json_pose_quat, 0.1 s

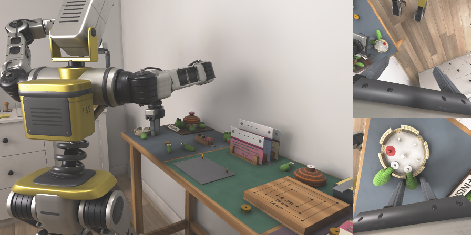R 438 -156 18, 0 0 -100, 98 -19 0, 39. L 389 108 317, 0 0 -100, 0 100 0, 110. Base. Camera -742 -464 383, 96 16 -23, 17 -99 0
{"right": {"position": [0.438, -0.156, 0.018], "rotation": [0.002, 0.772, 0.636, 0.000], "gripper": 0.039}, "left": {"position": [0.389, 0.108, 0.317], "rotation": [0.000, 0.000, 1.000, 0.000], "gripper": 0.110}, "base": [0.000, 0.000, 0.000]}

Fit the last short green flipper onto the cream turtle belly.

{"right": {"position": [0.433, -0.164, 0.038], "rotation": [0.002, 0.783, 0.622, 0.000]}}
